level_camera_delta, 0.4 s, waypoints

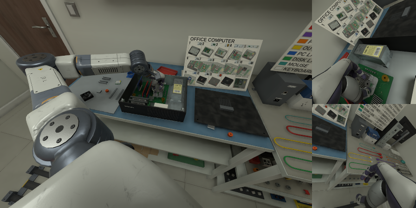R 453 321 -9, 0 100 0, 71 0 70, 37, tips 15 20 124, 24 73 125, 6 73 125, -10 40 66, -22 39 60. L 11 430 502, -1 100 1, -74 -1 -68, 14, tips 15 -27 124, 15 -67 126, 7 -43 73, -10 -40 65, -21 -38 58. Base. Head 45 48. Camera 508, 0 74 67, 100 0 0

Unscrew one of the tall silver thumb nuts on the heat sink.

R500500500500500500501t500500500i500500500m500500500r500500500l500500500 L500500501499580499501t499500500i500501500m500499501r500500499l500499501 B500500500 E499500
